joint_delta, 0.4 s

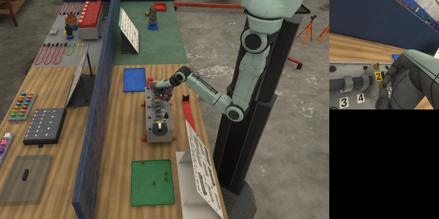R joints 90 -5 116 -2 -74 3, 92 -459 182, 0 0 -100, -5 -100 0, 2, tips 22 39 128, 25 68 130, 8 52 89, -14 48 79. Torso joints 838. Base. Camera 1145 248 1247, -62 -41 -67, -56 83 2

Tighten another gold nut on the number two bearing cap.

R460499501411484643498t504525487i505479486m500500493r500500495 B500500500
